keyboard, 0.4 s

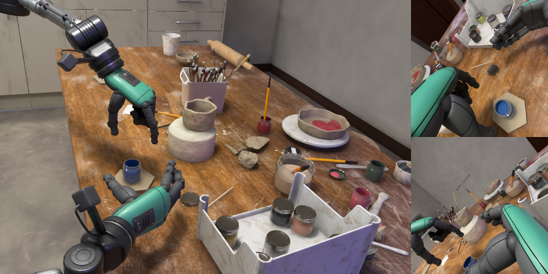R -83 391 549, -29 5 96, 95 -9 29, 96, tips 15 -12 123, 21 106 124, 4 107 125, -12 107 121, -28 103 103. L -118 386 682, 1 100 0, -97 1 26, 51, tips 15 -2 124, 15 -93 126, 6 -43 75, -10 -40 66, -21 -39 59. Camera 506, 4 49 87, 100 -9 0

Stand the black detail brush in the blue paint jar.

R> x1 L> d15 r9 w86 e13 x24 thumb 1 -16 -16 index 1 13 -18
